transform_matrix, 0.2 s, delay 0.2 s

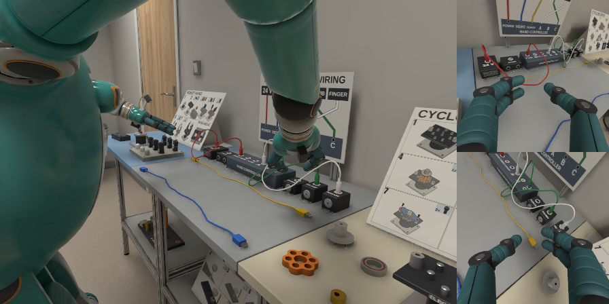R 492 -306 941, 57 48 -67, 79 -54 28, 31, tips 0 -27 146, 12 21 147, -12 22 147. L 415 234 947, 75 -51 -42, -50 -86 15, 31, tips 0 27 146, 12 -21 147, -12 -21 147. Base. Camera 26 -729 1126, 54 80 -25, 83 -56 1
right matrix: 0.229 0.791 0.568 0.492 0.688 -0.544 0.480 -0.306 0.688 0.281 -0.669 0.941; gripper: 0.031; thumb: 0.000 -0.027 0.146; index: 0.012 0.021 0.147; middle: -0.012 0.022 0.147
left matrix: 0.432 -0.497 0.753 0.415 -0.098 -0.855 -0.508 0.234 0.897 0.146 -0.418 0.947; gripper: 0.031; thumb: 0.000 0.027 0.146; index: 0.012 -0.021 0.147; middle: -0.012 -0.021 0.147
base: 0.000 0.000 0.000

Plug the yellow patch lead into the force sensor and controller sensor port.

right matrix: 0.199 0.824 0.531 0.493 0.740 -0.481 0.469 -0.305 0.642 0.299 -0.706 0.939; gripper: 0.023; thumb: 0.000 -0.023 0.146; index: 0.012 0.020 0.147; middle: -0.012 0.021 0.147
left matrix: 0.482 -0.574 0.662 0.414 -0.204 -0.808 -0.552 0.241 0.852 0.131 -0.507 0.945; gripper: 0.015; thumb: 0.000 0.014 0.142; index: 0.012 -0.013 0.144; middle: -0.012 -0.012 0.144
